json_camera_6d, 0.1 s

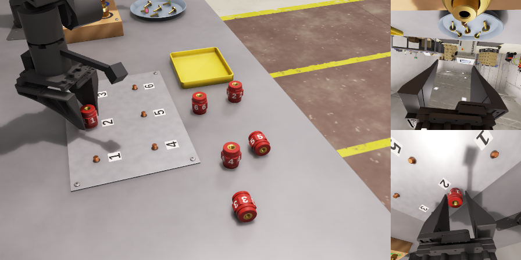R -188 -23 694, 2 78 62, -35 59 -73, 40. L -154 -395 1021, 90 32 31, -2 -68 74, 75. Camera 435, -2 -78 -63
{"right": {"position": [-0.188, -0.023, 0.694], "rotation": [0.938, 0.201, -0.281, -0.345, 0.592, -0.729], "gripper": 0.040}, "left": {"position": [-0.154, -0.395, 1.021], "rotation": [-0.442, 0.666, 0.602, -0.016, -0.676, 0.736], "gripper": 0.075}}

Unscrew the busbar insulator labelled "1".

{"right": {"position": [-0.188, -0.022, 0.693], "rotation": [0.933, 0.210, -0.292, -0.359, 0.589, -0.724], "gripper": 0.042}, "left": {"position": [-0.154, -0.395, 1.021], "rotation": [-0.442, 0.665, 0.602, -0.015, -0.676, 0.736], "gripper": 0.075}}
